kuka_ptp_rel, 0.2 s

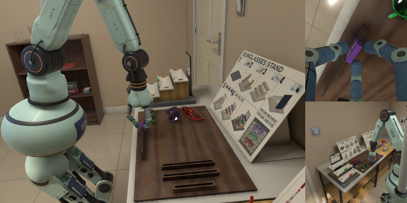R joints 18 25 128 7 20 -25, 339 -119 56, 0 0 -100, 100 0 0, 28, tips 0 -22 146, 19 11 147, -19 11 146. Torso joints 276. Base. Camera 386 -872 473, 0 92 -40, 100 -3 -9

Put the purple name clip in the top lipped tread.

GRIP(18.5)
SET_thumb({thumb_x 0.0, thumb_y 5.7, thumb_z 0.4})
SET_index({index_x -3.6, index_y -2.1, index_z 0.0})
SET_middle({middle_x 4.3, middle_y -2.1, middle_z -0.2})
